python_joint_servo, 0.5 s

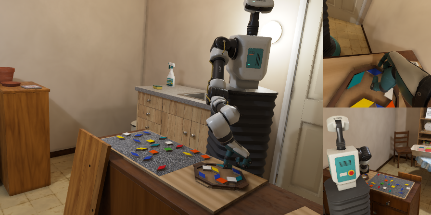R joints 35 10 56 45 -90 -87, 522 -216 37, 0 0 -100, 13 99 0, 20, tips 17 22 106, 17 71 107, 7 44 68, -10 41 59, -22 40 55. Torso joints 447. Base. Camera 1486 -641 496, -97 10 -21, 8 99 7
arm.servo_j([0.614, 0.170, 0.985, 0.781, -1.573, -1.519])
arm.gripper.move(0.020)
arm.move_thumb(0.017, 0.022, 0.106)
arm.move_index(0.017, 0.071, 0.107)
arm.move_middle(0.007, 0.044, 0.068)
arm.move_ring(-0.010, 0.041, 0.059)
arm.move_little(-0.022, 0.040, 0.055)
torso.move(0.447)
base.move(0.000, 0.000, 0.000)

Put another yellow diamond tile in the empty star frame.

arm.servo_j([0.390, 0.391, 1.297, 0.991, -1.560, -1.333])
arm.move_thumb(0.016, 0.023, 0.106)
arm.move_middle(0.006, 0.044, 0.073)
arm.move_ring(-0.010, 0.040, 0.064)
arm.move_little(-0.021, 0.038, 0.059)
